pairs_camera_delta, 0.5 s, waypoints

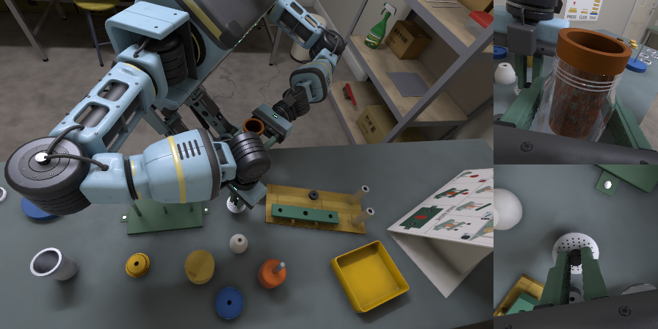R -25 96 642, -14 54 83, -72 -63 29, 14. L 3 -55 655, -70 63 -34, -72 -63 30, 66. Base. Camera 638, 13 -55 -83

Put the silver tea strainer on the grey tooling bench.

R: position x=-2 y=+9 z=+12 rotation rx=-0.5 ry=+1.3 rz=+1.1 grip=-3 | L: position x=+0 y=+0 z=+0 rotation rx=-0.1 ry=-0.1 rz=+0.0 grip=-11 | base forward=+0 left=+0 turn_left=+0.0
